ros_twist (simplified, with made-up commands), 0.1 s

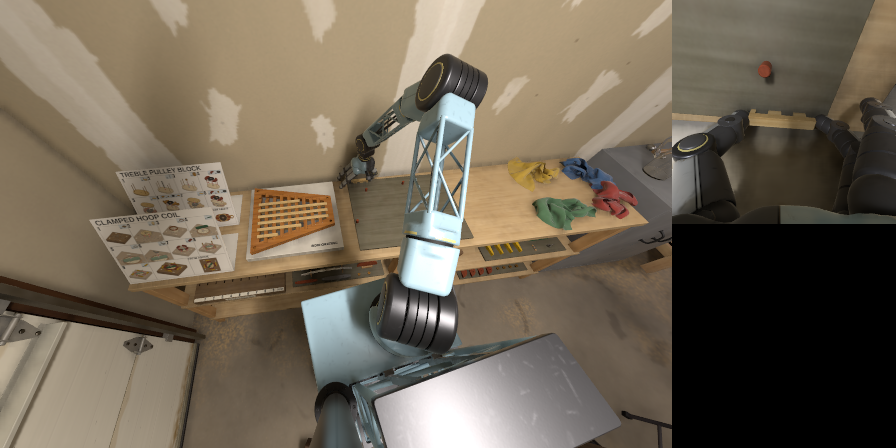R 797 -173 36, 15 -1 -99, 10 99 1, 88, tips 0 -58 176, 30 105 171, 0 53 178, -30 106 171. Base. Head -16 57. Camera 7 184 930, 52 -15 -84, -27 -96 0

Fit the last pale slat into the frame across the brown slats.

twist: {linear: {x: 0.000, y: 0.000, z: 0.000}, angular: {x: 0.00, y: 0.00, z: 0.00}}
gripper: {position: 0.073}
thumb: {thumb_x: 0.000, thumb_y: 0.000, thumb_z: 0.000}
index: {index_x: 0.000, index_y: -0.013, index_z: 0.005}
middle: {middle_x: 0.000, middle_y: 0.000, middle_z: 0.000}
ring: {ring_x: 0.000, ring_y: 0.000, ring_z: 0.000}
cmd_vel: {linear: {x: 0.000, y: 0.000}, angular: {z: 0.00}}
head: {pan: 0.00, tilt: 0.00}
